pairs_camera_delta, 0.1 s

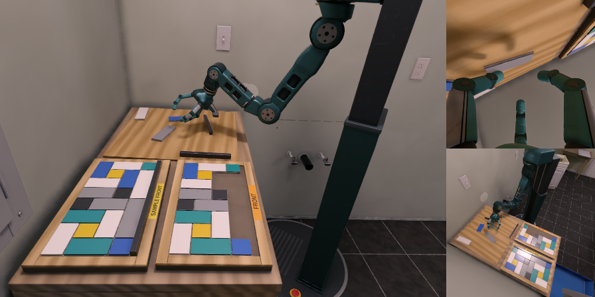R -180 -144 1185, -79 61 9, -37 -34 -86, 68, tips 0 -42 152, 37 21 152, -37 21 152. Base. Camera 565, 6 -87 -49

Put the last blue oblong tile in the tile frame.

position x=-11 y=-12 z=+29 rotation rx=+7.6 ry=-3.1 rz=-6.0 grip=+1 thumb thumb_x=+0 thumb_y=+0 thumb_z=+0 index index_x=+0 index_y=+0 index_z=+0 middle middle_x=+0 middle_y=+0 middle_z=+0 | base forward=+0 left=+0 turn_left=+0.0
